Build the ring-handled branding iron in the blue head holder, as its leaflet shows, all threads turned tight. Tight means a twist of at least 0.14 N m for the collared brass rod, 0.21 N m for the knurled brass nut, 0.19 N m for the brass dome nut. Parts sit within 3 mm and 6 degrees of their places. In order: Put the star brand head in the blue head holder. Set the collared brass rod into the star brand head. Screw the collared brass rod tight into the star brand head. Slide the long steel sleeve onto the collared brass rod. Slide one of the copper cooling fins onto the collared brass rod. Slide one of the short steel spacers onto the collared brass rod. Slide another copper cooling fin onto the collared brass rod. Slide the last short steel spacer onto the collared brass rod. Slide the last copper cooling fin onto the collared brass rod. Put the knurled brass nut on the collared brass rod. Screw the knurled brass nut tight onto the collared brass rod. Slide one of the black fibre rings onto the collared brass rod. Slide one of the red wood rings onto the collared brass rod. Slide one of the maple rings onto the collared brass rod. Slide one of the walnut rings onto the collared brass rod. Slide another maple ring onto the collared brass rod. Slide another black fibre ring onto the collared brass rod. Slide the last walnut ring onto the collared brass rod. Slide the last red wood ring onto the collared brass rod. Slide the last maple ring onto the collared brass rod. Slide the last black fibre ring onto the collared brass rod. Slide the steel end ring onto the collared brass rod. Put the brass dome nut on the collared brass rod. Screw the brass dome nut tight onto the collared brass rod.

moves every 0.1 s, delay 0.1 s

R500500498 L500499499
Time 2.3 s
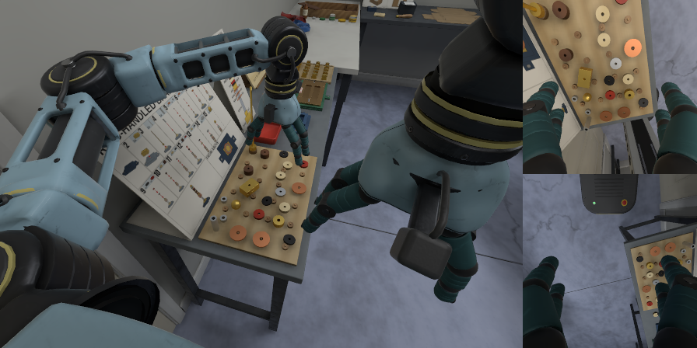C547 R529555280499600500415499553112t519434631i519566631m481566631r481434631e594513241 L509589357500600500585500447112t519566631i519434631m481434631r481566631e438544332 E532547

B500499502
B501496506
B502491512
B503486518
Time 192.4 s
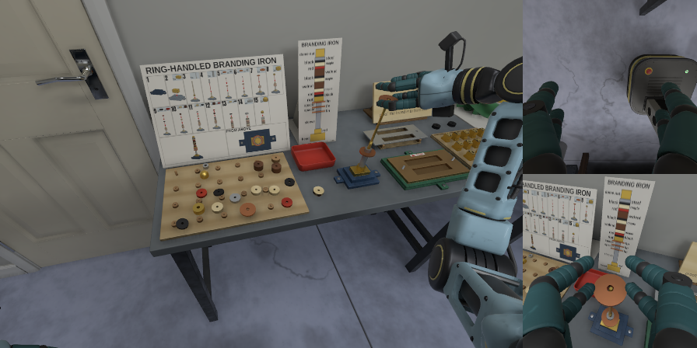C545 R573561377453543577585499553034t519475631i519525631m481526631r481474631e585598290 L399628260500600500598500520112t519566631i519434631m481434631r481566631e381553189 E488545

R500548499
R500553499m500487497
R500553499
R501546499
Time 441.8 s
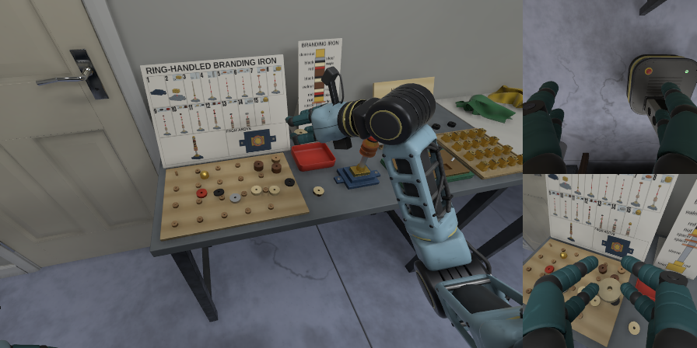C545 R522573362452553570583500556025t519480631i519520631m481521631r481479631e581602288 L399628260500600500598500520112t519566631i519434631m481434631r481566631e381553189 E488545

R558467517500502499500
R558467517501503499500
R557469516
R554474515r500507498
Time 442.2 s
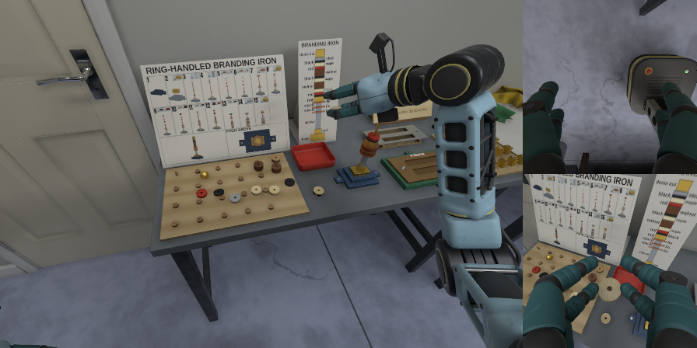C545 R544561369454554571584499554024t519480631i519520631m481520631r481479631e588594292 L399628260500600500598500520112t519566631i519434631m481434631r481566631e381553189 E488545

R551481514500502500500
R545489513
R540496511500501500500r500507498
R534502509
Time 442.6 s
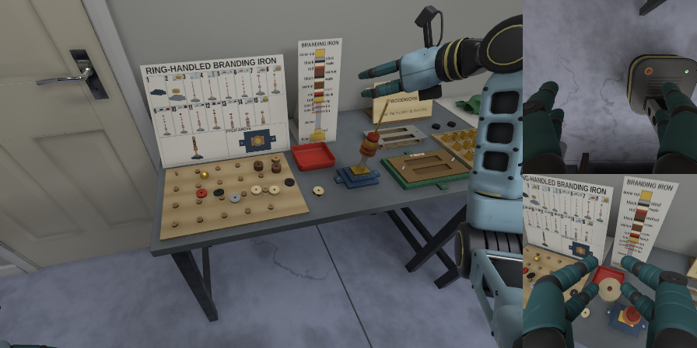C545 R562554374455554572585499553024t519480631i519520631m481520631r481479631e592588293 L399628260500600500598500520112t519566631i519434631m481434631r481566631e381553189 E488545

R529505508m500494499r500508498
R520509505
R511511502
R504509500
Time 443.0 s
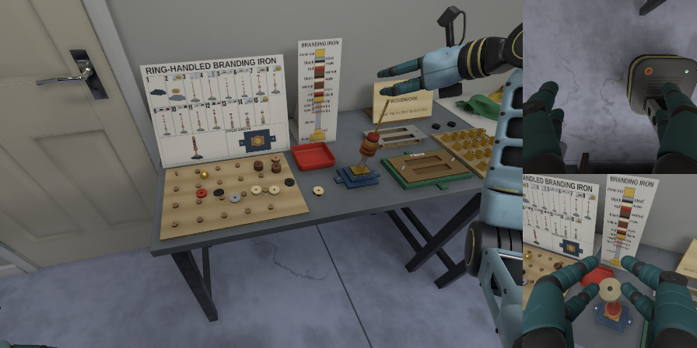C545 R572555377455554572585500553024t519480631i519520631m481521631r481479631e595587292 L399628260500600500598500520112t519566631i519434631m481434631r481566631e381553189 E488545

hold
hold
Rm500493498
hold
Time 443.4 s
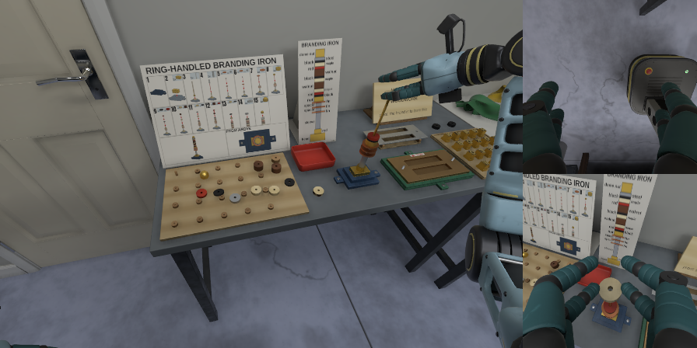C545 R573557377456554572585499553024t519480631i519520631m481521631r481480631e595588291 L399628260500600500598500520112t519566631i519434631m481434631r481566631e381553189 E488545

hold
R500501499m500492498
R500503499
R500505499
R501506499
hold
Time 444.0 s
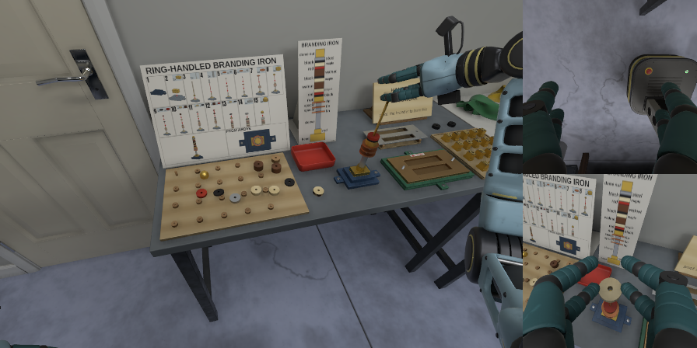C545 R573558377456554572585499553024t519480631i519520631m481521631r481480631e595589291 L399628260500600500598500520112t519566631i519434631m481434631r481566631e381553189 E488545

R500502499
hold
R500500499
Rm500492497
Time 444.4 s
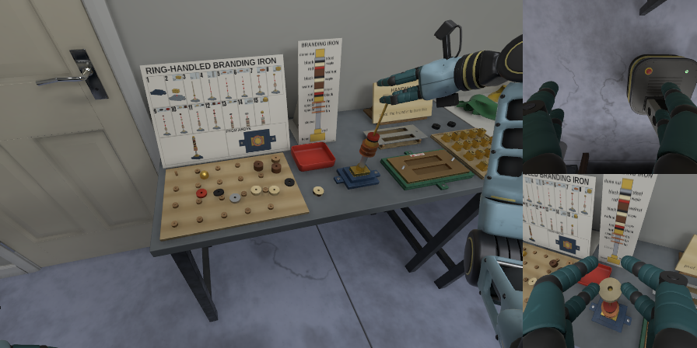C545 R573560377456554572585499553024t519480631i519520631m481521631r481480631e595589290 L399628260500600500598500520112t519566631i519434631m481434631r481566631e381553189 E488545

hold
R500505499m500491497
R500515499
R500527499
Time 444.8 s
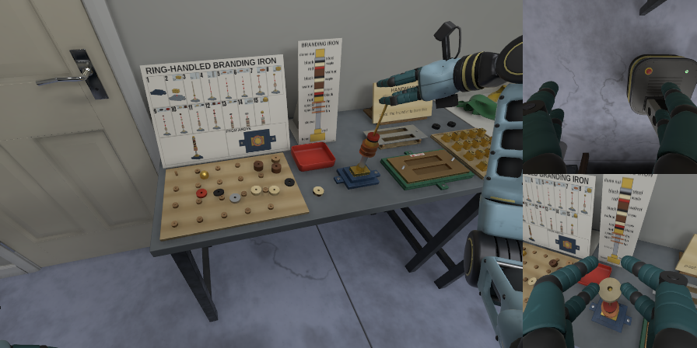C545 R573561377456554572585499553024t519480631i519520631m481520631r481479631e595590290 L399628260500600500598500520112t519566631i519434631m481434631r481566631e381553189 E488545

R501535499
R500539500
R500541499
R500539499r500508497
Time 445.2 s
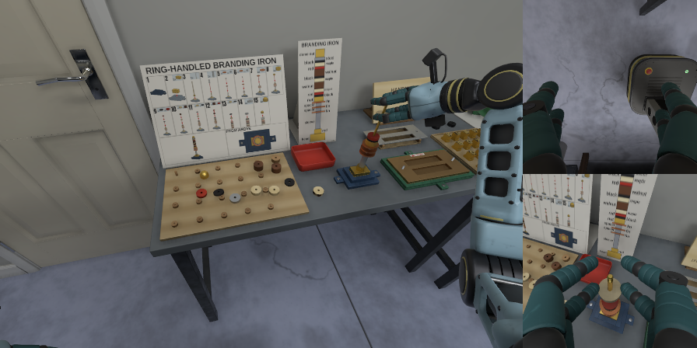C545 R573572378456553572585499553024t519480631i519520631m481520631r481479631e593596285 L399628260500600500598500520112t519566631i519434631m481434631r481566631e381553189 E488545

R500533499
R500524499m500491498
hold
hold
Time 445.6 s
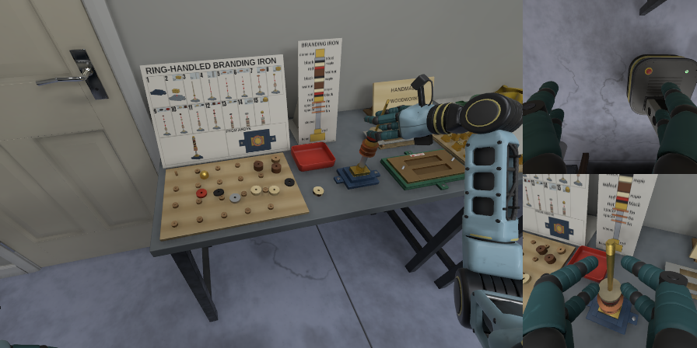C545 R573583378456553572585499553024t519480631i519520631m481520631r481479631e591602280 L399628260500600500598500520112t519566631i519434631m481434631r481566631e381553189 E488545

R500501499
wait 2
Rr500509498
Rt500494500i500506500m500498498r500502498
Rt500492500i500508500m500501499r500499499
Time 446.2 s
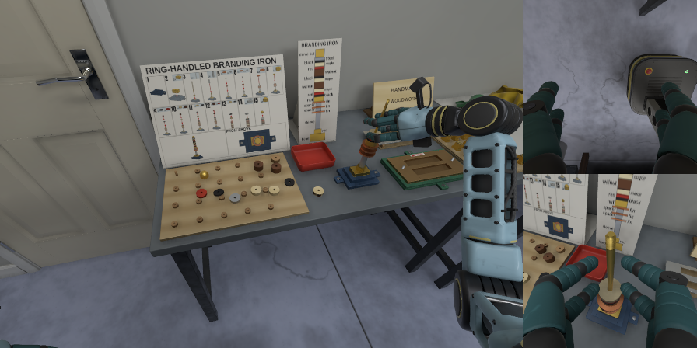C545 R573584378456554572585499553025t519479631i519520631m481520631r481479631e591602279 L399628260500600500598500520112t519566631i519434631m481434631r481566631e381553189 E488545

Rm500503499r500497499
Rm500503499r500497500
Rm500504500r500496500
Rm500505501r500495501
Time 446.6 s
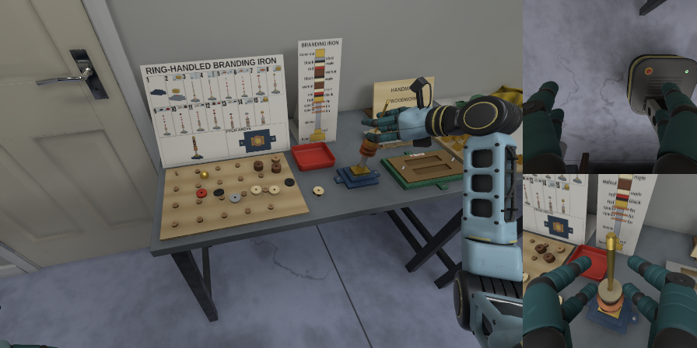C545 R573584378456554572585499553040t519472631i519528631m481524630r481476630e591602279 L399628260500600500598500520112t519566631i519434631m481434631r481566631e381553189 E488545

hold
hold
R507498489t500501500i500498500m500499500r500501500
R512496478i500499500m500499500r500501500
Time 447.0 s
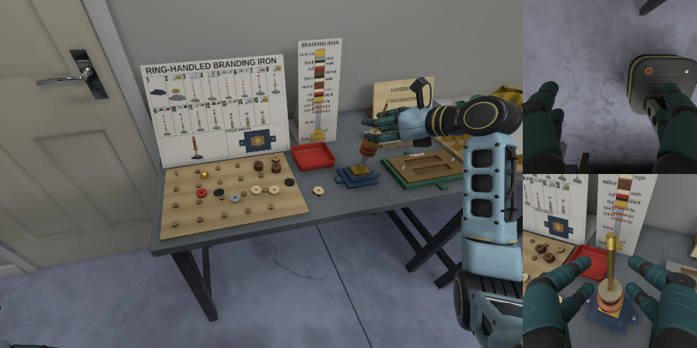C545 R573584378456554572585499553040t519472631i519528631m481527631r481473631e591602279 L399628260500600500598500520112t519566631i519434631m481434631r481566631e381553189 E488545

R512494466
R504493459
R484494459
R463496465
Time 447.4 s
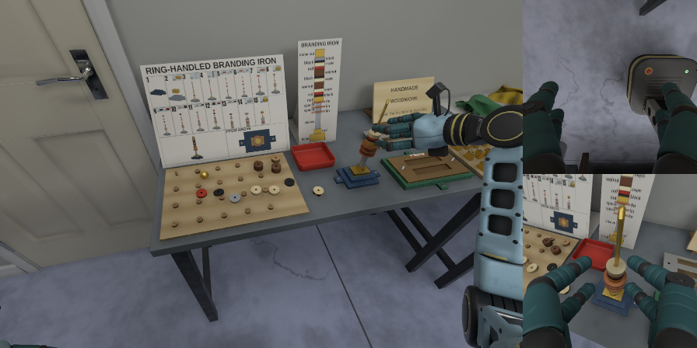C545 R576582366456553572585499552039t519472631i519527631m481527631r481473631e592605273 L399628260500600500598500520112t519566631i519434631m481434631r481566631e381553189 E488545

R447502484500498500500
R440509503500495501500
R438514517500494501500
R439516524500493501500
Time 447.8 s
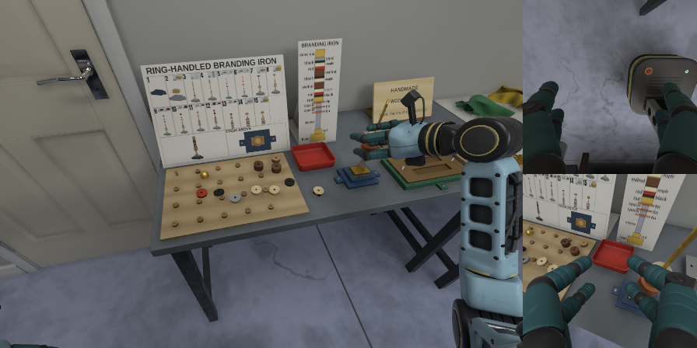C545 R559583363454553571584499555039t519473631i519527631m481527631r481473631e589609270 L399628261500600500598500520112t519566631i519434631m481434631r481566631e381553189 E488545

R439517527500494501500
R439517527500494501500
R439517527500494501500
R439518527501494501500
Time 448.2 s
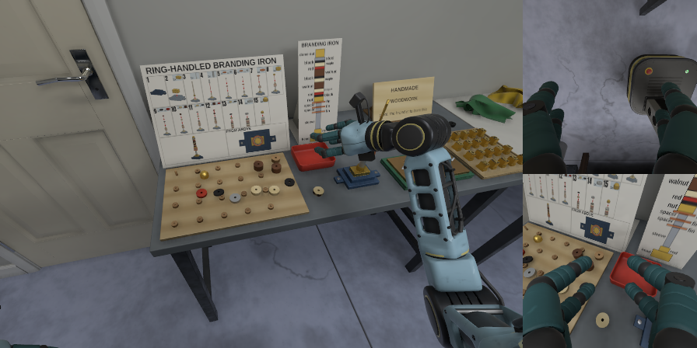C545 R540589371450554568580500560039t519473631i519527631m481527631r481473631e582609277 L399628261500600500598500520112t519566631i519434631m481434631r481566631e381553189 E488545

R441521526501494501500
R445525525501494501500
R455535520
R468542514
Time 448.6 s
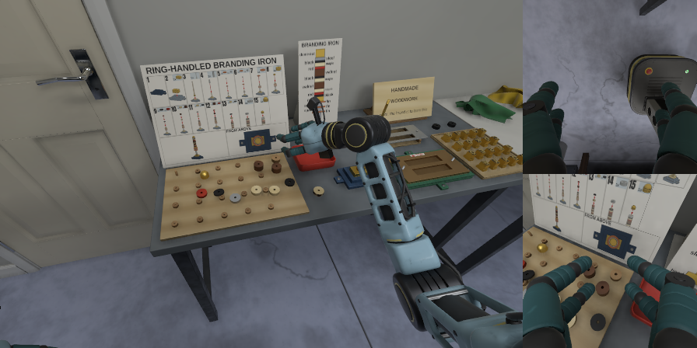C545 R520596380445553564576501565039t519473631i519527631m481527631r481473631e572608284 L399628260500600500598500520112t519566631i519434631m481434631r481566631e381553189 E488545

R482542507
R492535503
R497522500
R500511500
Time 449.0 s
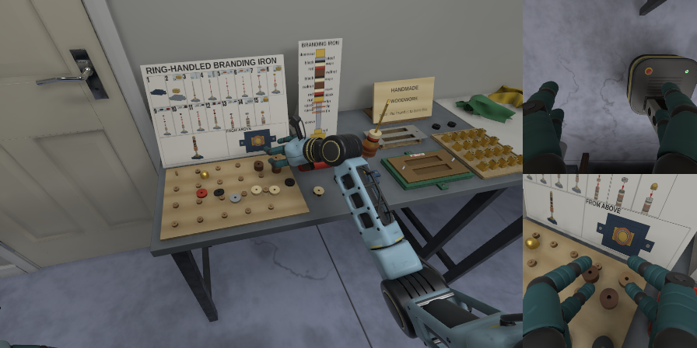C545 R512611384443553563575501566039t519473631i519527631m481527631r481473631e567610283 L399628260500600500598500520112t519566631i519434631m481434631r481566631e381553189 E488545

hold
hold
hold
R501507498
R501515496
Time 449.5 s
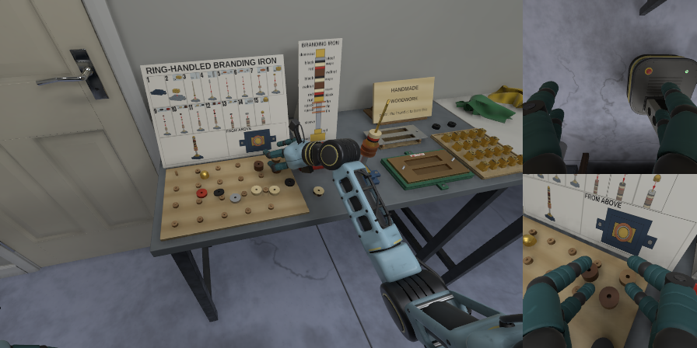C545 R512613384443553563575500566039t519473631i519527631m481527631r481473631e567611282 L399628260500600500598500520112t519566631i519434631m481434631r481566631e381553189 E488545

R501520496
R501519498
R501514499
hold
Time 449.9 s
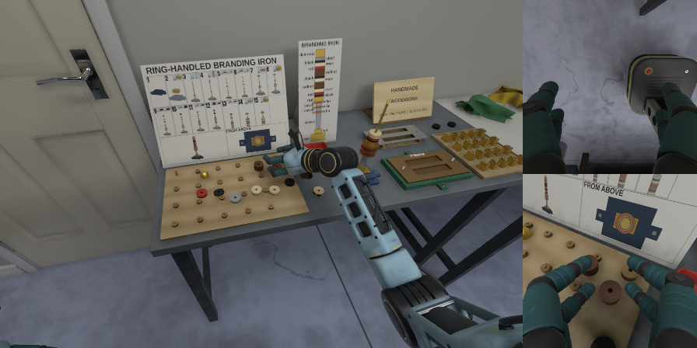C545 R512618383443553563575500566039t519473631i519527631m481527631r481473631e567612280 L399628260500600500598500520112t519566631i519434631m481434631r481566631e381553189 E488545

hold
hold
hold
Rt500505500i500495500m500495500r500505500
hold
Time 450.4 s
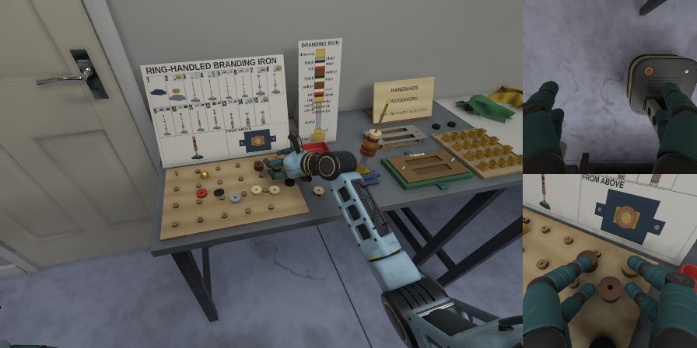C545 R512620383443553563575500566038t519473631i519527631m481526631r481474631e567612279 L399628260500600500598500520112t519566631i519434631m481434631r481566631e381553189 E488545

Rt500505500i500495500m500495500
Rt500502499i500497499m500497499r500503499
Rt500509497i500486496m500486496r500514496
Rt500515494i500477490m500476490r500524490
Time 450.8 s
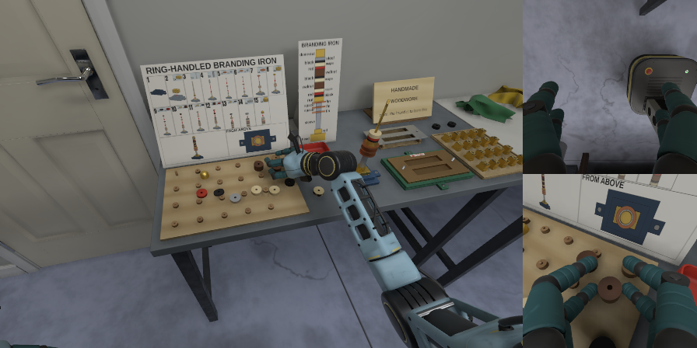C545 R512620383443553563575500566027t519478631i519522631m481522631r481478631e567612279 L399628260500600500598500520112t519566631i519434631m481434631r481566631e381553189 E488545

Rt500516494i500476489m500473488r500527488
Rt500508498i500488495m500477491r500523491
R501496499t500489505i500516507m500500501r500500501
R501489499
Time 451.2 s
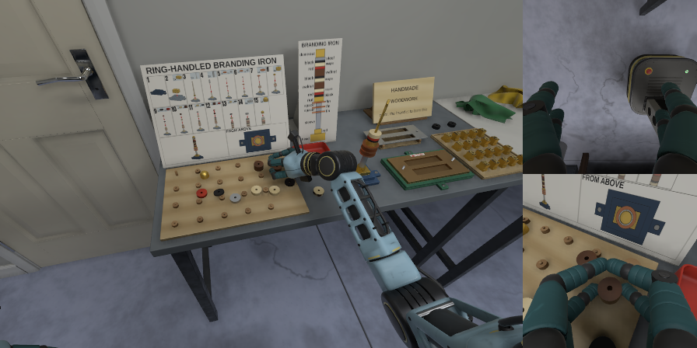C545 R512620383443553563575500566000t519491627i519504624m481520630r481480630e567612279 L399628260500600500598500520112t519566631i519434631m481434631r481566631e381553189 E488545

R501484499m500500501r500501501
R501482500
R501486499m500498500r500503500
R501491499500499499500
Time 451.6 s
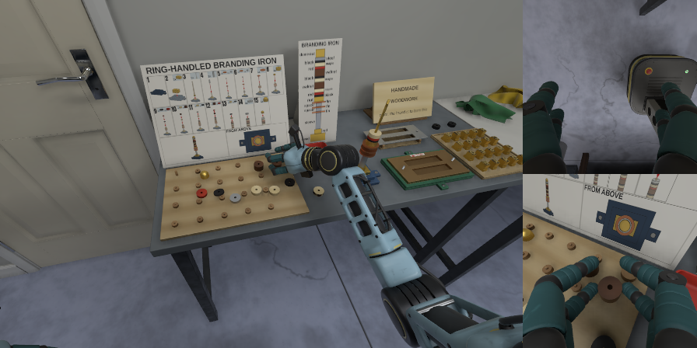C545 R512615383443553563575500566023t519480631i519519631m481522632r481478632e567612280 L399628260500600500598500520112t519566631i519434631m481434631r481566631e381553189 E488545

Rm500497499r500503499
Rr500503499
R500499500m500496499
Rr500504499
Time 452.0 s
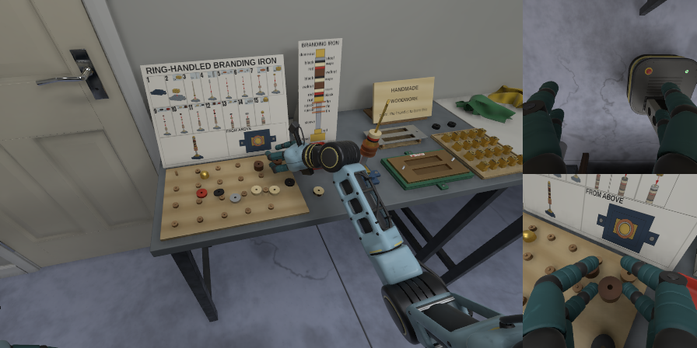C545 R512614383443553563574500567023t519480631i519520631m481522632r481478632e567611281 L399628260500600500598500520112t519566631i519434631m481434631r481566631e381553189 E488545

R500497499m500496499
R501488499
R502475499
R507460499500501501500m500495498r500505498
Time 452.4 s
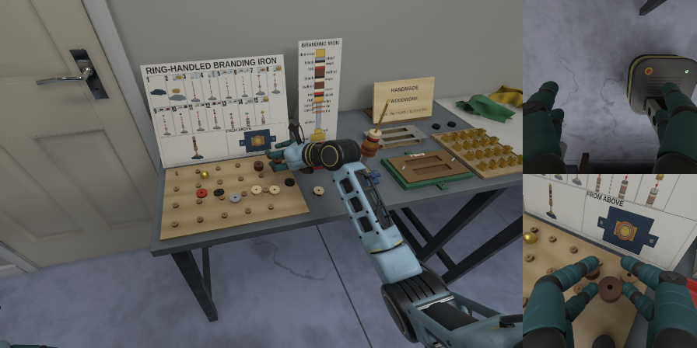C545 R512612383443553563574500567023t519480631i519520631m481522632r481479632e567611282 L399628260500600500598500520112t519566631i519434631m481434631r481566631e381553189 E488545

R513449498
R525445497500503500500
R536446496500504500500m500495499
R543449495500505500500r500505498
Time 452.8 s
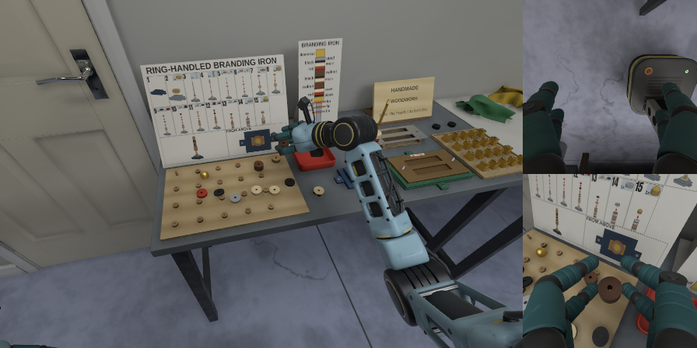C545 R517595383445553564576500565023t519480631i519520631m481521631r481479631e569608286 L399628260500600500598500520112t519566631i519434631m481434631r481566631e381553189 E488545

R546450495500505500500r500506498
R547451495500505500500m500494499
R548451495500505500500r500506499
R548451495500505500500
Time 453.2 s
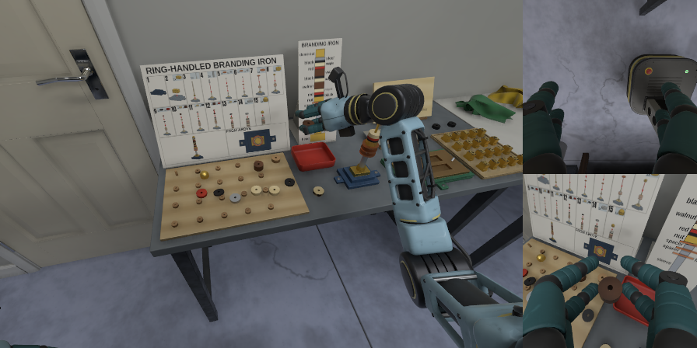C545 R532578381448553567580500561023t519480631i519520631m481521631r481479631e575602290 L399628260500600500598500520112t519566631i519434631m481434631r481566631e381553189 E488545

R547451495500505500500m500493498
R547452495500505500500
R547453495500505500500
R547460495500505500500r500507498
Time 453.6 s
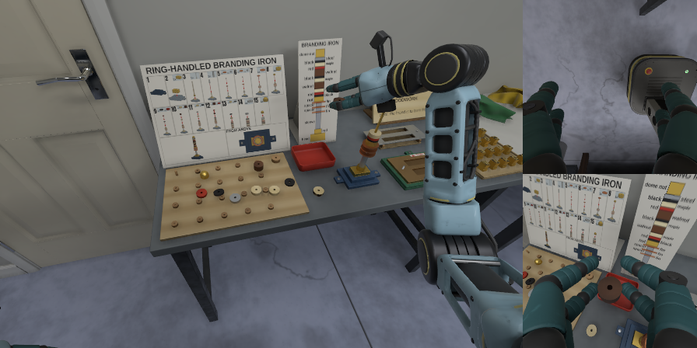C545 R548562380452553570583500556023t519480631i519520631m481521631r481479631e581595295 L399628260500600500598500520112t519566631i519434631m481434631r481566631e381553189 E488545

R547469495
R544482495m500493498
R540492495r500508498
R535501496
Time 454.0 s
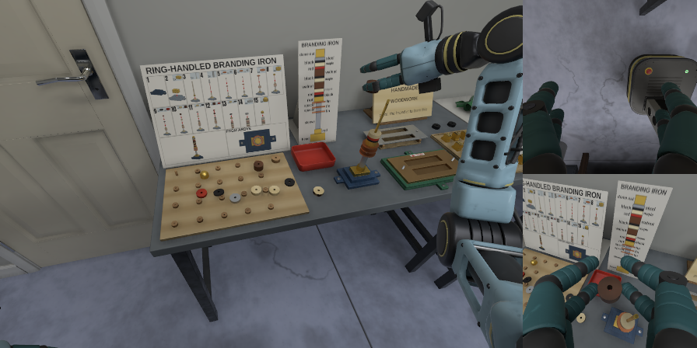C545 R563552378455553572585500553023t519480631i519520631m481521631r481479631e587587298 L399628260500600500598500520112t519566631i519434631m481434631r481566631e381553189 E488545

R530506497
R520509497
R511511498r500508498
R504509499
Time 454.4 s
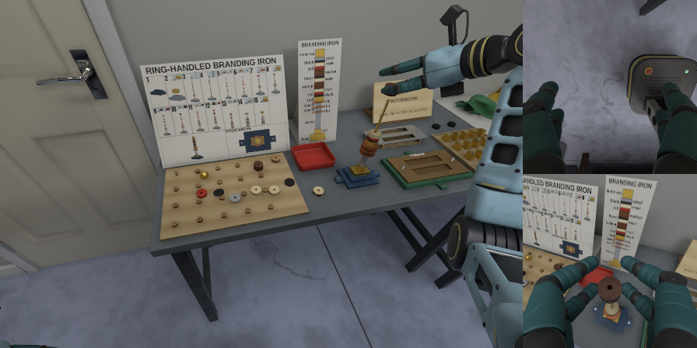C545 R573555377455553572585500553023t519480631i519520631m481521631r481479631e590588295 L399628260500600500598500520112t519566631i519434631m481434631r481566631e381553189 E488545

R501505499m500492498r500509498
R500501499500501500500
hold
hold
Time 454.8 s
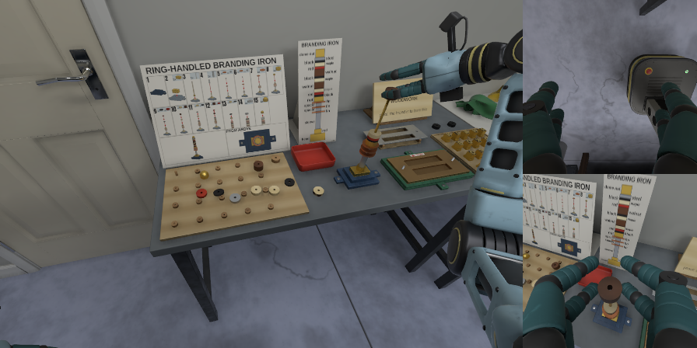C545 R573556377455553572585500553023t519480631i519520631m481521631r481479631e590589294 L399628260500600500598500520112t519566631i519434631m481434631r481566631e381553189 E488545

hold
R500501499r500509497
R500503500
R500505500
R500506499m500491498r500509497
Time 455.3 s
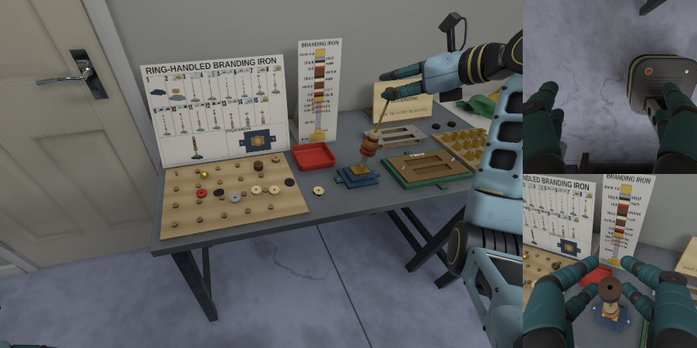C545 R573557377455553572585500552023t519480631i519520631m481521631r481479631e590589294 L399628260500600500598500520112t519566631i519434631m481434631r481566631e381553189 E488545

R500505499
Rr500509497
Rm500491497
hold
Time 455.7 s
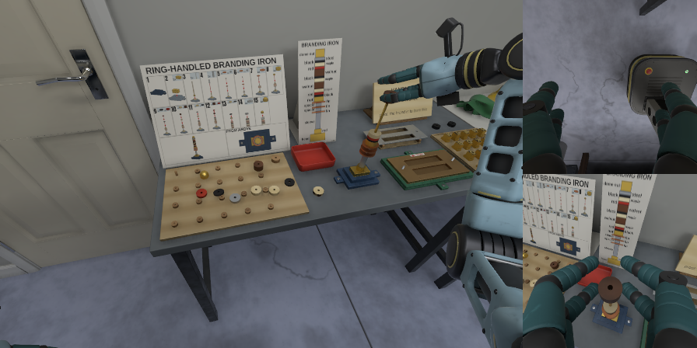C545 R573559378456553572585500552023t519480631i519520631m481521632r481480631e590591293 L399628260500600500598500520112t519566631i519434631m481434631r481566631e381553189 E488545

Rm500490497
hold
R501504499r500510497
R501513499
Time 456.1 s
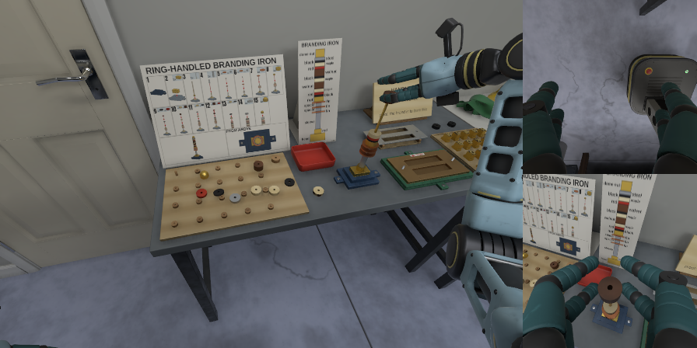C545 R573559378455553572585500552023t519480631i519520631m481521631r481479631e590591293 L399628260500600500598500520112t519566631i519434631m481434631r481566631e381553189 E488545

R500523499
R500532499m500490497
R500536499
R500538499
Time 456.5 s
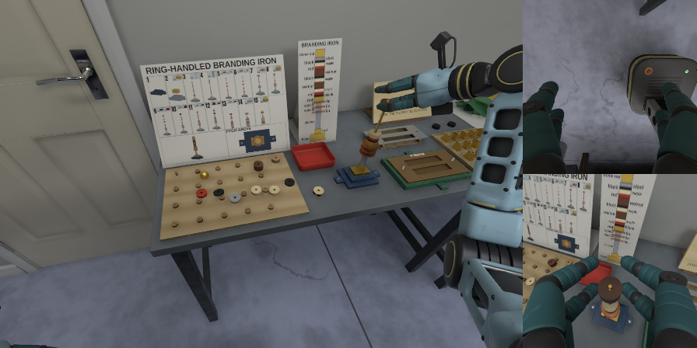C545 R573564378455553572585500552023t519480631i519520631m481521631r481479631e589595290 L399628260500600500598500520112t519566631i519434631m481434631r481566631e381553189 E488545

R500535499
R500530499
R500521499
hold
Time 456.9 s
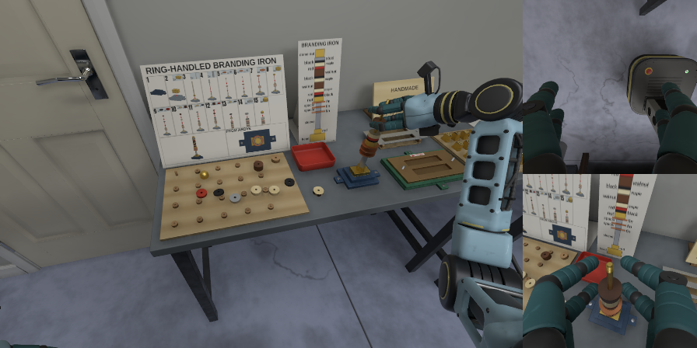C545 R573577378455553572585500552023t519480631i519520631m481521631r481479631e587601284 L399628260500600500598500520112t519566631i519434631m481434631r481566631e381553189 E488545

Rm500489497r500511497
R500501499
hold
hold
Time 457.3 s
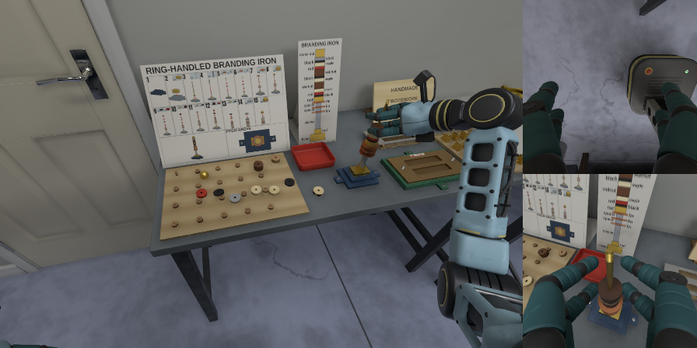C545 R573580378456553572585500552023t519480631i519520631m481521631r481479631e587603283 L399628260500600500598500520112t519566631i519434631m481434631r481566631e381553189 E488545

Rt500495500i500505500m500494497r500506497
Rt500491500i500509500m500499497r500501497
Rm500500498r500500498
Rt500496500m500501499r500499499
Rm500502500r500498500
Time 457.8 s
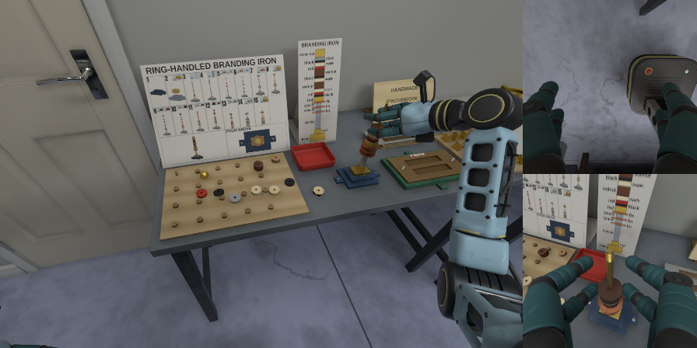C545 R573581378456553572585500552038t519473631i519526631m481522630r481478630e587603283 L399628260500600500598500520112t519566631i519434631m481434631r481566631e381553189 E488545

Rm500503500r500497500
Rm500504501r500495501
Rm500504501r500495501
Rm500504501
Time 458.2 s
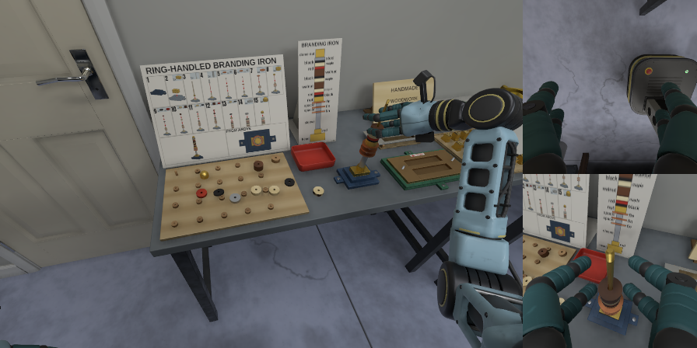C545 R573580378456553572585500552041t519472631i519529631m481524630r481476630e587603283 L399628260500600500598500520112t519566631i519434631m481434631r481566631e381553189 E488545

hold
hold
R507498489t500502500i500497500m500497500r500503500
R512496478t500506499i500492499m500491499r500508499
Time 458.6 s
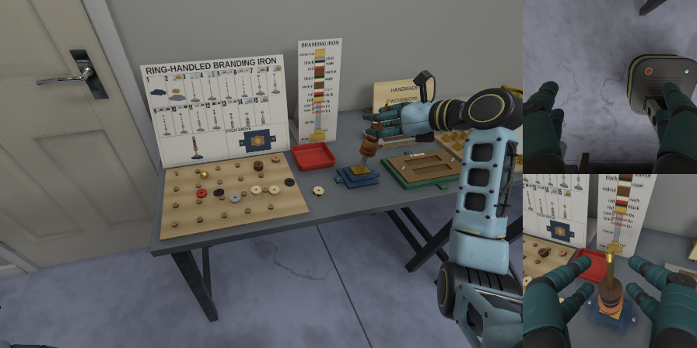C545 R573581378456553572585500552041t519472631i519529631m481528631r481472631e587603283 L399628260500600500598500520112t519566631i519434631m481434631r481566631e381553189 E488545

R512494466t500502500i500497500m500497500r500503500
R505493459t500499500i500501500m500502500r500498500
R485494457r500496501
R464496461500498500500
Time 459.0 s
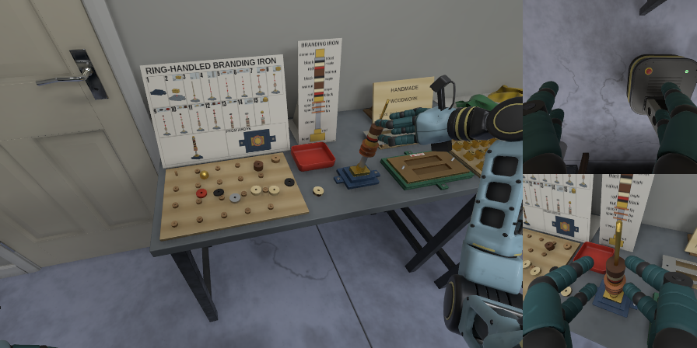C545 R576579368456553573585500552034t519475631i519525631m481524631r481476630e588605278 L399628260500600500598500520112t519566631i519434631m481434631r481566631e381553189 E488545

R447502472501493502500
R439509484502487503500
R436515494503484504500
R435518499503483505500
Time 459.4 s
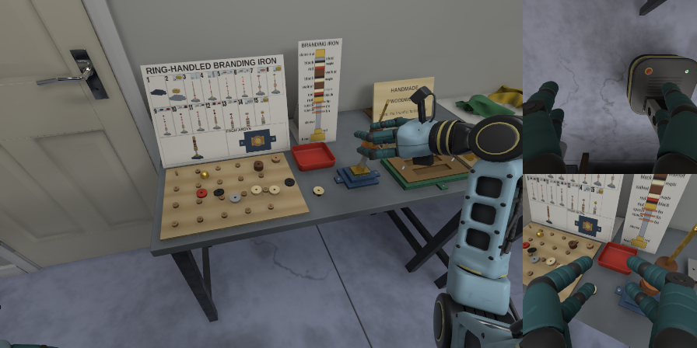C545 R559580358449551570581500559037t519473631i519527631m481527631r481473631e584611272 L399628261500600500598500520112t519566631i519434631m481434631r481566631e381553189 E488545

R435519501504483505500
R434519502504483505500
R434519502504483505500
R434519502504483505500
